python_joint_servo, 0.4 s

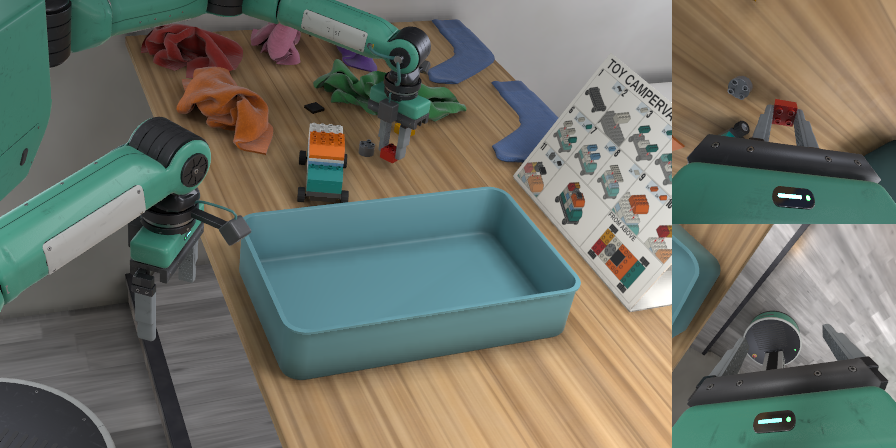R joints 104 48 -88 115 -76 97 -113, 506 -204 226, 0 0 -100, 0 -100 0, 110. L joints 85 65 -91 72 -90 84 -106, 632 574 50, 0 -1 -100, 91 -41 0, 30. Torso joints 575. Base. Camera 891 -1080 1025, -17 80 -57, 96 27 10
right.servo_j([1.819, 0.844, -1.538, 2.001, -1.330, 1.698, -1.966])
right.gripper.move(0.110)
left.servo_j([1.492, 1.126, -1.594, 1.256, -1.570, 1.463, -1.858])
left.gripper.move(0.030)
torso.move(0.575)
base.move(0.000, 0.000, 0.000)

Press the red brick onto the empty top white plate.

left.servo_j([1.574, 1.277, -1.547, 1.526, -1.566, 1.598, -1.433])
left.gripper.move(0.020)
